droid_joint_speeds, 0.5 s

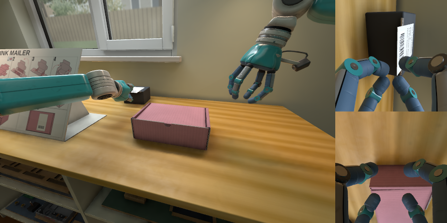R joints 66 53 -47 95 86 -90 -68, 512 -212 139, 5 23 -97, -51 84 17, 44, tips 0 -29 123, 28 0 123, 0 29 123, -28 0 123. L joints 55 31 -52 73 -2 -46 -69, 727 185 84, 93 -3 -37, 30 65 70, 19, tips 0 21 121, 12 0 119, 0 -12 119, -12 0 119. Torso joints 355. Base. Head 0 24. Camera 171 0 240, 91 0 -41, 0 -100 0

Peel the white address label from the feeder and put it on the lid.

[0.00, -0.01, 0.00, -0.01, 0.00, 0.00, 0.00, 0.65, 0.000, 0.000, 0.000, 0.000, 0.000, 0.000, 0.000, 0.000, 0.000, 0.000, 0.000, 0.000, -0.02, -0.05, 0.05, -0.08, -0.12, 0.01, 0.13, 0.76, 0.000, 0.007, 0.007, 0.022, 0.000, 0.012, 0.000, -0.024, 0.012, -0.024, 0.000, 0.012, 0.000, 0.000, 0.000, 0.000, 0.00, 0.00]
